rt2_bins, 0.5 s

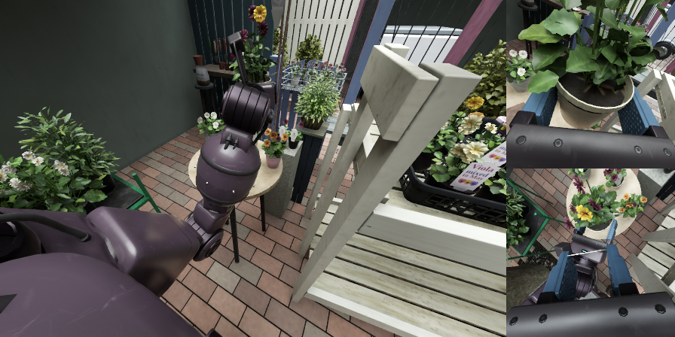R 628 185 1287, 26 49 -83, 76 -64 -15, 39. L 671 254 1097, 91 38 -14, 40 -91 10, 74. Camera 272 40 1239, 65 36 -67, 48 -88 0

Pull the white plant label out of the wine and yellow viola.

0 128 128 128 128 128 128 160 135 142 50 128 129 138 67
